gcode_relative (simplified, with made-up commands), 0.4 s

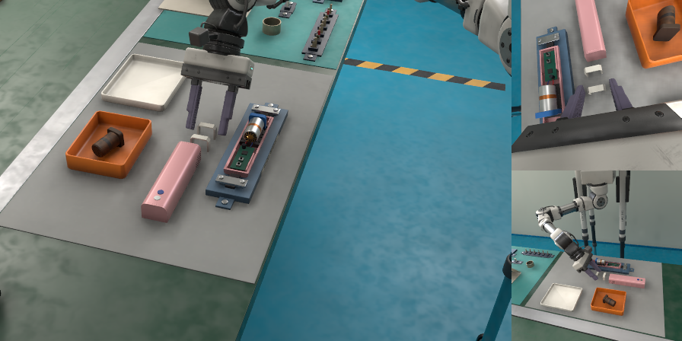R 747 74 22, 5 62 -78, 100 -8 0, 45. Base. Camera 493 1120 792, 12 -77 -63, -98 -18 3

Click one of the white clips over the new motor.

G91 G1 X0.0 Y0.1 Z-0.4 A0.0 B0.0 C0.0 S21.3
